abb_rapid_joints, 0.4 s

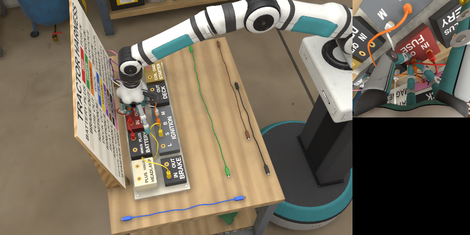R joints 3 61 53 1 60 -3, 799 -30 88, 10 0 -99, 99 0 10, 19, tips 0 -17 146, 113 -36 129, 11 14 146, -11 14 146, -111 -36 131. Torso joints 745. Base. Camera 732 747 1171, -6 -55 -84, -98 18 -5
MoveAbsJ [2.6,61.2,52.9,0.6,60.1,-2.7], vmax, fine, tool0;
g_MoveTo 19.1;
Set_thumb [0.0,-17.3,146.5];
Set_index [113.0,-36.3,128.8];
Set_middle [10.8,13.7,146.4];
Set_ring [-11.1,14.0,146.3];
Set_little [-111.1,-35.9,130.8];
Set_torso [745.1];
Set_base [0.0,0.0,0.0];

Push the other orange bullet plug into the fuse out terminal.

MoveAbsJ [2.5,61.2,52.5,0.5,61.1,-2.6], vmax, fine, tool0;
g_MoveTo 20.0;
Set_thumb [0.0,-17.2,146.4];
Set_index [112.7,-36.5,128.6];
Set_middle [-10.0,14.2,139.2];
Set_ring [8.2,16.5,141.0];
Set_little [-113.3,-36.9,128.6];
